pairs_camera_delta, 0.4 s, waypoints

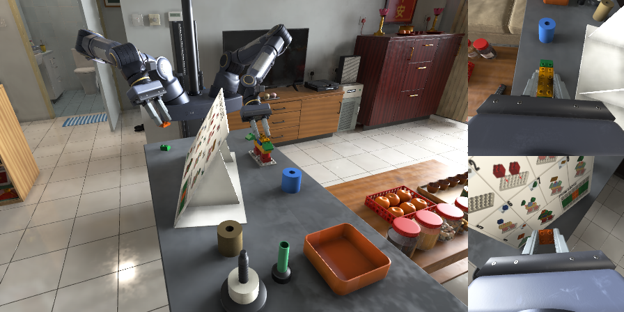R -228 -116 835, 49 86 14, -50 41 -76, 31. L 106 -79 970, 24 91 -33, -95 16 -27, 31. Base. Camera 483, -2 -88 -47

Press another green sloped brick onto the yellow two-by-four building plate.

R: position x=+0 y=-1 z=+0 grip=-30 | L: position x=+0 y=-1 z=+0 rotation rx=+0.1 ry=+0.0 rz=+0.0 grip=+23 | base forward=+0 left=+0 turn_left=+0.0
